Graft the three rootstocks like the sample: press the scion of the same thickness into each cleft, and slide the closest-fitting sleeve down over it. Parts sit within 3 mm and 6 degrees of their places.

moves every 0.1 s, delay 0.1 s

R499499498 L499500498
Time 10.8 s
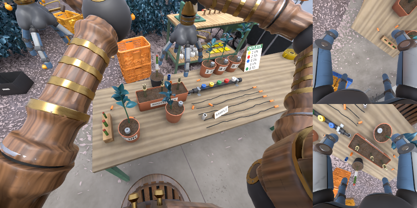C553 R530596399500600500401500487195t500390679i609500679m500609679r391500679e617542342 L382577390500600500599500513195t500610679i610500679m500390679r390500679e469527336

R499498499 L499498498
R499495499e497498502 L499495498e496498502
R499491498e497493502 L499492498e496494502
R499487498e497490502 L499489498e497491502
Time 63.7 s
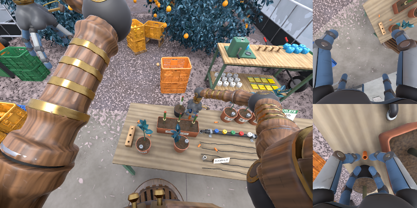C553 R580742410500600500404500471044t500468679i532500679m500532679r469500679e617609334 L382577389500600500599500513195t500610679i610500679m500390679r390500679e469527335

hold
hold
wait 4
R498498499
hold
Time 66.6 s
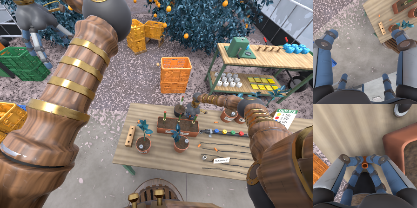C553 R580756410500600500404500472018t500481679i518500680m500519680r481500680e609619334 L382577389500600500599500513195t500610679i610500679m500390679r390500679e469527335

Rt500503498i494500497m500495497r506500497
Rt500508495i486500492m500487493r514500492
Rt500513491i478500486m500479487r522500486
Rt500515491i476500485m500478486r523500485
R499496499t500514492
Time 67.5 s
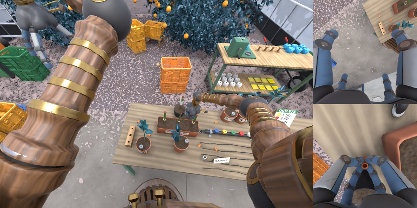C553 R579752410500600500404500472013t500483678i516500679m500516678r483500679e612616334 L382577389500600500599500513195t500610679i610500679m500390679r390500679e469527335

R499483499e502491504
Re496497504
hold
hold
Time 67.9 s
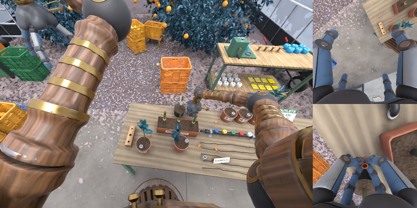C553 R579745411500600500404500472013t500483678i516500679m500516678r483500679e616610335 L382577389500600500599500513195t500610679i610500679m500390679r390500679e469527335

R496485496t500512493i479501487m500481489r520500488
R492470493t500509495i483501490m500485492r516500491
R490458491t500508496i486501492m500488494r513500493e513473503
R486452490t500506497i487501493m500490495r511500494e513470503
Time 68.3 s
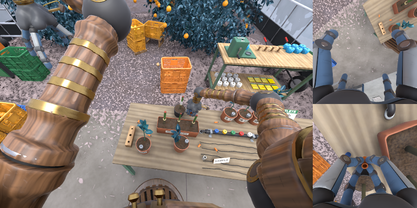C553 R578739409500600500404500472014t500483678i516500679m500516679r483500679e619606334 L382577389500600500599500513195t500610679i610500679m500390679r390500679e469527335

R485449489499500500500t500505497i489500494m500491495r510500495e512470502
R484450488i490500494r509500495e510470502
R484450487t500505498i491500495m500492496r509500496e508471502
R481451485t500504498i491501495m500493497r508500496e506472502
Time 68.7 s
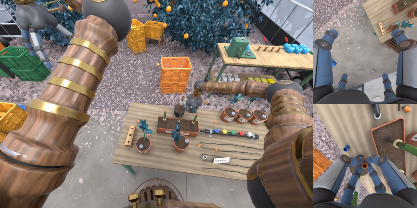C553 R571714404500600501404501472015t500483678i517500679m500517679r483500679e628587334 L382577389500600500599500513195t500610679i610500679m500390679r390500679e469527335

R477454482498500501500m500494497e503474503
R474458478i492501496e501478503
R471461475i492500496r508500496e499479504
R469463473
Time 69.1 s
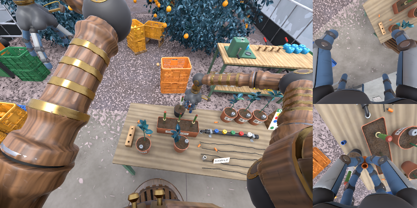C553 R563698397500600500404500472015t500483679i517500679m500517679r482500679e630578334 L382578389500600500599500513195t500610679i610500679m500390679r390500679e469527335

R468467472
R469471473r507500496
R474480476e491491508
R480488482498500500500
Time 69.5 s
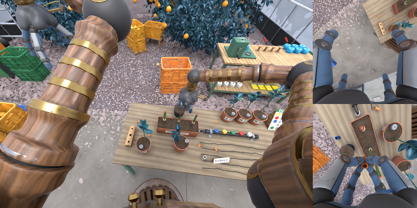C553 R548682385500600500404500472015t500482679i517500679m500517679r482500679e630568335 L382577389500600500599500513195t500610679i610500679m500390679r390500679e469527335

R489494490
hold
hold
R500499498
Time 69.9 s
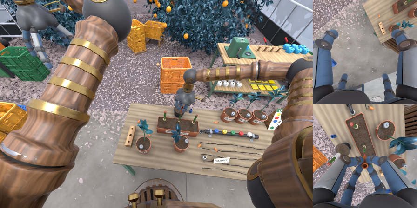C553 R545680381500600498404499472015t500482679i517500679m500517679r482500679e629568336 L382578389500600500599500513195t500610679i610500679m500390679r390500679e469527335

hold
hold
hold
hold
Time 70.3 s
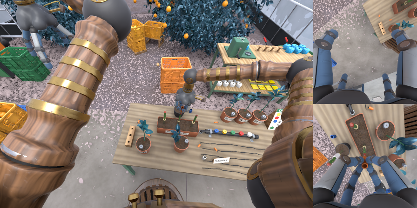C553 R545680381500600498404499472015t500482679i517500679m500517679r482500679e629568336 L382578389500600500599500513195t500610679i610500679m500390679r390500679e469527335

hold
hold
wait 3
R499500498
hold
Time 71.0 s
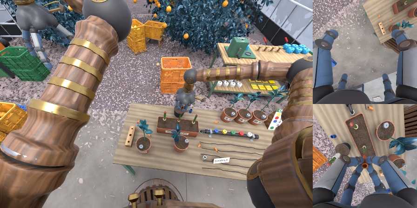C553 R545680381500600498404499472015t500482679i517500679m500517679r482500679e629568336 L382578389500600500599500513195t500610679i610500679m500390679r390500679e469527335

hold
hold
R499508498501500500500
R499516498502500501500
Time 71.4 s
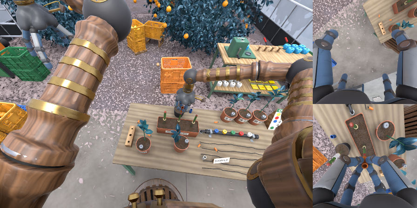C553 R545682381500600498404499472015t500482679i517500679m500517679r482500679e629569336 L382578389500600500599500513195t500610679i610500679m500390679r390500679e469527335

R499516498
R499513498
R499512498
R499512498e496507503
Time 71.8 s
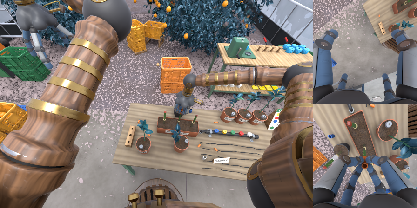C553 R545689381499600499404499472015t500482679i517500679m500517679r482500679e629574336 L382578389500600500599500513195t500610679i610500679m500390679r390500679e469527335

R499516499e494510504
R499522499e493515504
R499527498
R499528499
